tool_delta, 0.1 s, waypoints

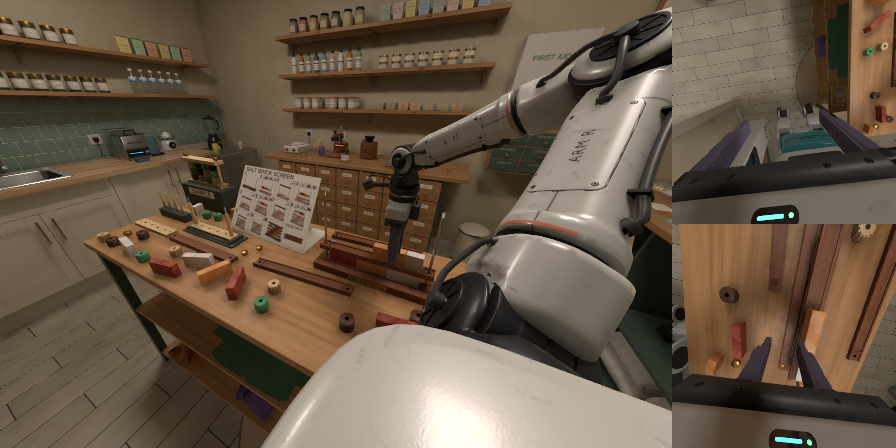R 159 368 500, 0 100 1, 42 -1 91, 47. L -299 31 -33, 0 100 0, 45 0 89, 128. Base. Head -63 29. Camera 523, 0 48 88, 100 0 0

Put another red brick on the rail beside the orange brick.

R482451520501500502500 L500500500 B500500500 E502500
